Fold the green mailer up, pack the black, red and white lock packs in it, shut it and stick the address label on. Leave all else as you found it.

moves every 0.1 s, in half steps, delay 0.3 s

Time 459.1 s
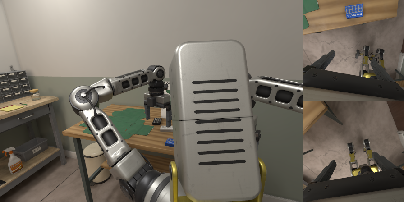C517 R556577357500600500573500432110e605536305 L503576414500600500573500431110e444536376

hold
R500498500 L500498500
R500490500e500490500 L500490500e500490500
R500480500e500478500 L500480500e500478500
R500470500e500470500 L500470500e500470500
R500464500e500464500 L500464500e500464500
R500454500e500458500 L500456500e502458499
R500448500e497456499 L500448500e503454498
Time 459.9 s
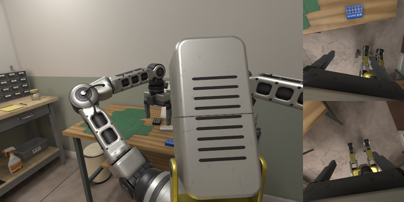C517 R556575357500600500573500432110e605534305 L503573414500600500573500431110e444534376

R500454500e497458499 L500452500e502458499
R500460500e500460500 L500460500e500460500
R500462500e500460500 L500462500e498460501
R500460500e500460500 L500460500e500460500
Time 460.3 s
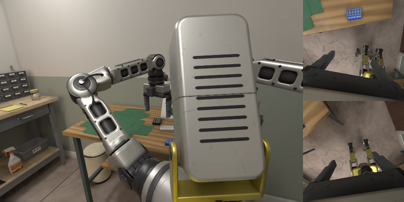C517 R556565357500600500573500432110e604525305 L503564414500600500573500431110e444525376

R500462500e500460500 L500460500e500462500
R500460500e500460500 L500460500e500460500
R500460500e500460500 L500462500e500460500
R500458500e500460500 L500460500e500460500
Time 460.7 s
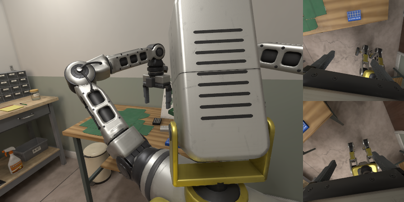C517 R556556357500600500573500432110e604516305 L503554414500600500573500431110e444516376

R500460500e500460500 L500460500e500460500
R500460500e500460500 L500458500e500460500
R500462500e500460500 L500462500e500460500
R500462500e500460500 L500462500e500460500
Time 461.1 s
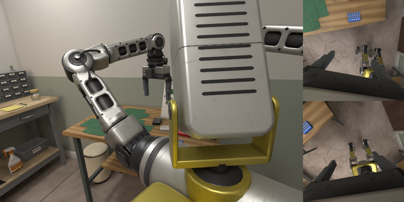C517 R556547357500600500573500432110e604507305 L503546414500600500573500431110e445507376

R500460500e500460500 L500460500e500460500
R500460500e500460500 L500458500e500460500
R500460500e501460502 L500460500e500460500
R500460500e501460502 L500462500e498460501
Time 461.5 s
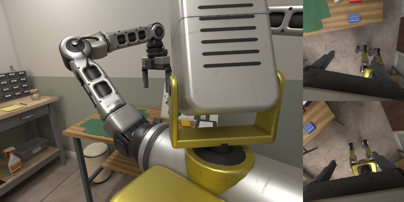C517 R556538357500600500573500432110e604498305 L503537414500600500573500431110e445498376

R500460500e500458500 L500460500e500460500
R500460500e500460500 L500460500e500460500
R500462500e500460500 L500460500e500460500
R500464500e501460502 L500464500e498462501
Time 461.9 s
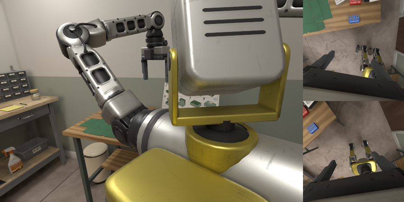C517 R556529357500600500573500432110e604489305 L503528414500600500573500431110e444489376

R500470500e503462501 L500472500e497462502
R500480500e503472501 L500480500e497472502
R500490500 L500490500e498488501
hold
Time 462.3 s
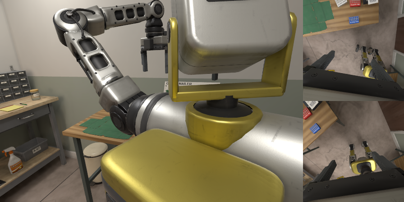C517 R556521357500600500573500432110e604480305 L504520414500600500573500431110e444480376

hold
hold
hold
R504506502500498500470
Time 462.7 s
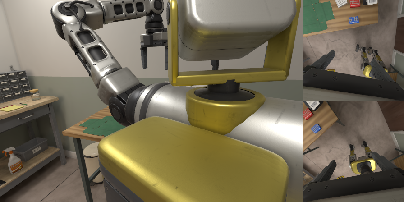C517 R556518357500600500573500432110e605477305 L503517414500600500573500431110e444477376

R524534511504484500500
R546564520507470500500
R557578525507464500500
R557578525509464499500
R553578523509464499500e550550492
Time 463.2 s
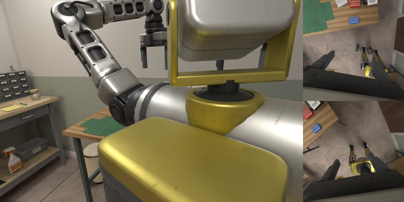C517 R558521358500600501576501435080e607479306 L503517414500600500573500431110e444477376

R553578523510462501500e546550490
R556578524510462501500
R556578524509464499500
R554578525509464499500
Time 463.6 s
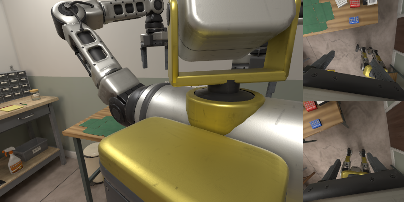C517 R570538363499600508591504459080e619490305 L503517414500600500573500431110e444477376

R554576525509464499500
R554578525509464499500e528552484
R553578523509464499500
R553578523511464498500
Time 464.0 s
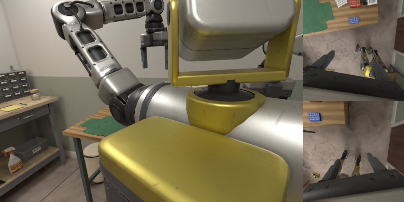C517 R582556369496599514599506487080e628503303 L503517414500600500573500431110e444477376

R553578523511462498500
R556578524509462499500
R555578522509464499500
R553578523510464501500e505548497
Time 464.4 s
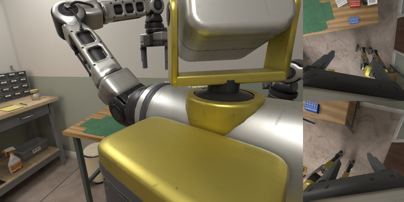C517 R594573374492598519599505515080e633515300 L503517414500600500573500431110e444477376

R553576523510464501500
R553576523509462499500
R549572521509466499500
R529546512506478498500
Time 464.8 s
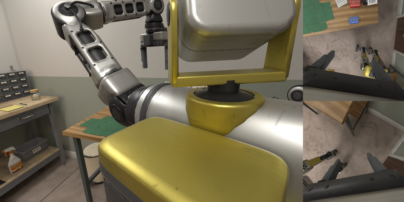C517 R606591379486596522591504542080e636528299 L504517414500600500573500431110e444477376

hold
R499498503
R500498500
hold
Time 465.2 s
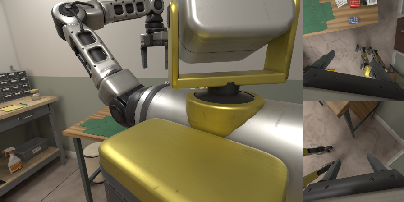C517 R616605383480595524578501562080e635538300 L504517414500600500573500431110e444477376

L500502500
L496506498497496499500
L493514497492492498500
L491522494488488496500e485518517
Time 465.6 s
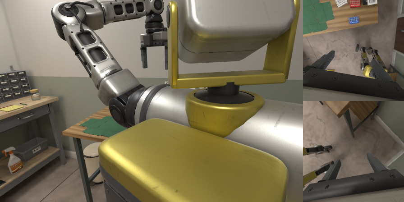C517 R616605383481595524578500563080e635538300 L504517414500600500573500431110e444477376

L492530491483484496500e479528523
L490536488479482497500e480534525
L489544483476480496500e478542526
L490548478473478498500e475550528
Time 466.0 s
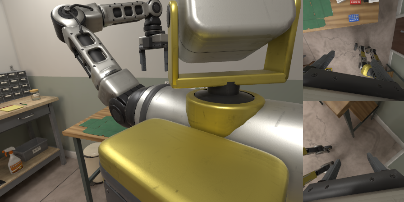C517 R616605383481595524578500562080e635537300 L502519413502600495576495436110e442480378

L492552472469476501500e477558534
L496556467466476503500e478566536
L498558461463476505500e479574535
L501558454459478507500e489580538
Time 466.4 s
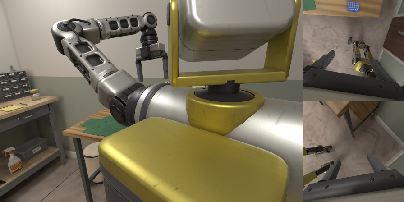C517 R616605383481595524578500563080e635537300 L500529409506597478585483450110e437489383

L506556451460484509500e493586538
L510560453465492508500e500592538
L517568463474504500500e505596534
L525580477486518490500e513598535
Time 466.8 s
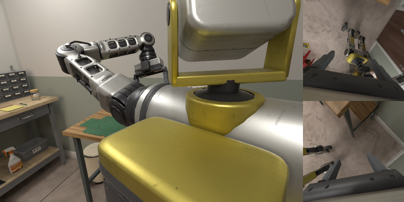C517 R616605383481595524578500563080e635537300 L500541401509588453593476472110e433505391

L538588485499532479500e528602537
L553590487508544471500e543594537
L567586486514552467500e557584537
L575578480519556466500e571572537
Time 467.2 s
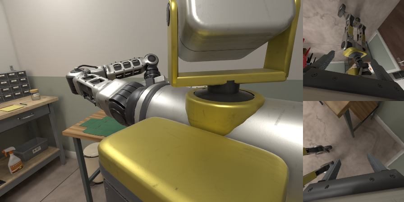C517 R616605383481595524578500563080e635537300 L503557393507577436592471475110e434526399

L580570473521560470500e581556538
L581558467524564470500e590542537
L582548464527566471500e593530533
L579540464527564471500e596518527
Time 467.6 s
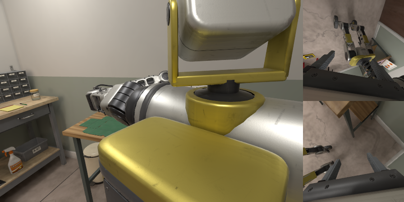C517 R616605383481595524578500562080e635537300 L517576389502581441567456441110e447545407

L573532465528564473500e594508521
L567526467530564476500e592498517
L563520469529562479500e590488514
L555514472529558482500e582484509
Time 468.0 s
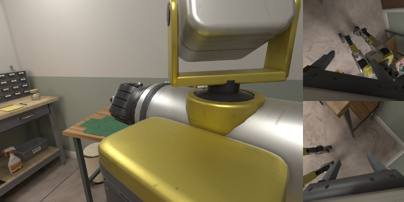C517 R616605383481595524578500562080e635537300 L535587381495591459519460410110e468552415

L548510474527552483500e571482504
L541508479525546484500e562478501
L534506483523542488500e554478499
L527504487521536491500e546482497
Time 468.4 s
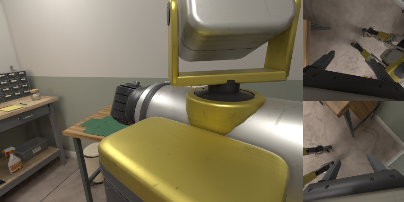C517 R616605383481595524578500562080e635537300 L549592375496598483469482407110e488550417

L521502489515528493500e536482496
L515502493511520495500e525484498
L509500496508512497500
L505500497503506498500
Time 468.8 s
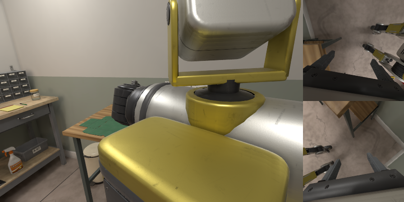C517 R616605383481595524578500562080e635537300 L557593370503600501440502420110e501546417

hold
hold
hold
B500500502
